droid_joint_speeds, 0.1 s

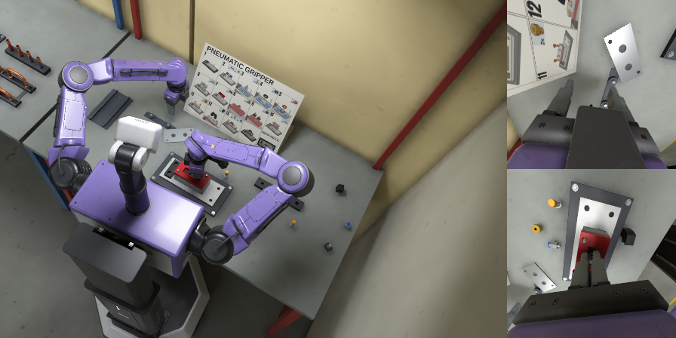R joints 125 30 68 130 89 82 138, 321 -50 114, 0 0 -100, -95 -31 0, 9. L joints 116 29 54 86 -40 -85 -26, 560 160 83, 0 0 -100, -99 10 0, 66. Torso joints 691. Base. Camera -320 -342 1547, 46 8 -88, 40 -91 13

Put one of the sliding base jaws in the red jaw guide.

[-0.04, -0.01, -0.04, 0.02, -0.05, -0.05, 0.05, 1.00, 0.00, 0.00, 0.00, 0.00, 0.00, 0.00, 0.00, 0.30, 0.000, 0.000, 0.000, 0.00]
